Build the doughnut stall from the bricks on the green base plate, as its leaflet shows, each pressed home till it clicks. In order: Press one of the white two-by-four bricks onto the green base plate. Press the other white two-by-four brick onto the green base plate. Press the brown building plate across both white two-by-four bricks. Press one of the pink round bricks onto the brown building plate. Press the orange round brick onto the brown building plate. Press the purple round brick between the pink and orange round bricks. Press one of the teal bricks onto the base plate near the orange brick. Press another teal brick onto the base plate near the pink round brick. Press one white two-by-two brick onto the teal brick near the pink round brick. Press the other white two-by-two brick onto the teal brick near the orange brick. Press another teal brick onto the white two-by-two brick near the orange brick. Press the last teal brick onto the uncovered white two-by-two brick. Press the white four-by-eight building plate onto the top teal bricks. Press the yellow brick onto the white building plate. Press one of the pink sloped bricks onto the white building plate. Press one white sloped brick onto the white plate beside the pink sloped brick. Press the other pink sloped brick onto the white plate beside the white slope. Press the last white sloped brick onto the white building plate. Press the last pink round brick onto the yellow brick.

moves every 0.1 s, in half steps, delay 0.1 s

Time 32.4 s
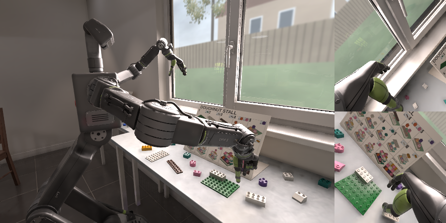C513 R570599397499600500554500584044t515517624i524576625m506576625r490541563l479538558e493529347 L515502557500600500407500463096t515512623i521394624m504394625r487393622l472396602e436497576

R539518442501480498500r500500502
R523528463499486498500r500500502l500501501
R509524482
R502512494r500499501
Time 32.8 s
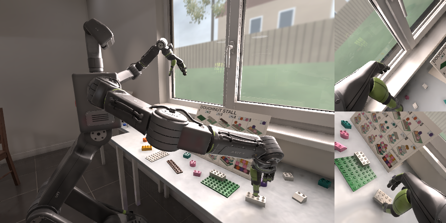C513 R576604388500600500544500590044t515517624i524576625m506576625r490541565l478539559e498534352 L516502557500600500407500463096t515512623i521394624m504394625r487393622l472396602e436497576

R498504499
hold
hold
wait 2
R496506501500510500500e497496497
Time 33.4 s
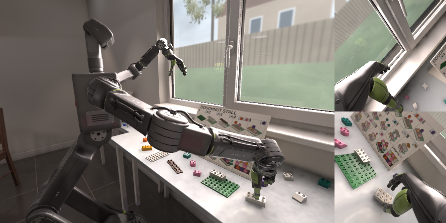C513 R576605388500600500544500590044t515517624i524576625m506576625r490540566l478539559e498534353 L515502557500600500407500463096t515512623i521394624m504394625r487393622l472396602e436497576

R492516500500520500500e492494490
R492522498500516500500
R496522499t500505500i500496500m500495500
R498514501
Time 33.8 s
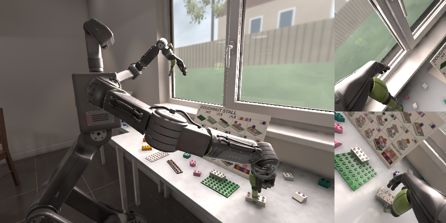C513 R575608388500600500553500585044t515517624i524576625m506576625r490540566l478539559e497533351 L515502557500600500407500463096t515512623i521394624m504394625r487393622l472396602e436497576

R499506502i500496500
Rt500503500i500496500m500495500
R498498501t500503500i500496500m500495500
Ri500496500
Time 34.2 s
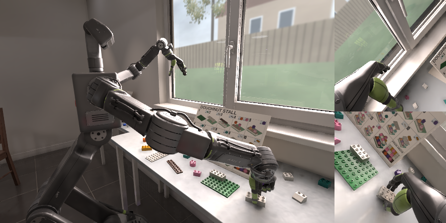C513 R576611388500600500553500585033t515522624i524571625m506570625r490540566l478539559e497535352 L516502557500600500407500463096t515512623i521394624m504394625r487393622l472396602e436497576

Rt500503500i500496500m500495500
Rt500499500i500496500m501500500
R498498499i500496500
Rt501511498i499496499m500495498r500500499l501500499
